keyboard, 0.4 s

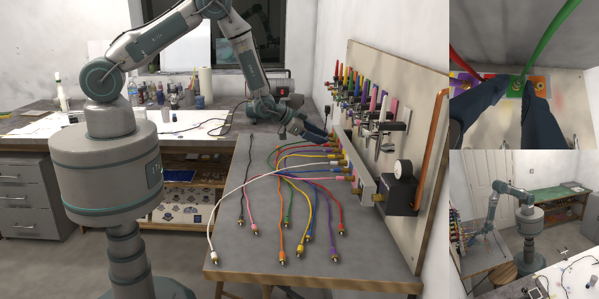R 341 428 1127, 86 51 3, 11 -24 96, 28. Base. Camera 1363, -2 38 92, 100 4 0

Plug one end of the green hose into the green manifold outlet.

> f7 w2 k1 e4 l6
